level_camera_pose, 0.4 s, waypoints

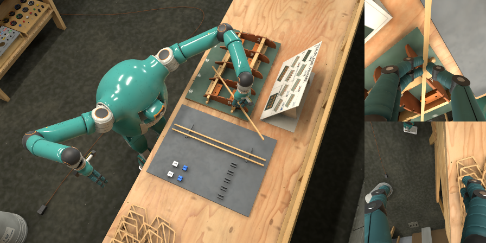R -493 1445 476, 5 100 -1, 84 -5 -54, 126, tips 0 -75 146, 12 74 147, -12 74 147. L 214 1568 890, -2 100 -1, -89 -3 -45, 2, tips 0 9 145, 12 -10 147, -12 -10 147. Base. Camera 1681, -5 89 45, 100 6 0
R377861369505600499584495446126t500500500i500500500m500500500 L553892473498600499411497455002t500500500i500500500m500500500 B500500500

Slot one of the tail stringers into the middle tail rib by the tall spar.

L566892498495600502400495497000t500481490i500516493m500516493
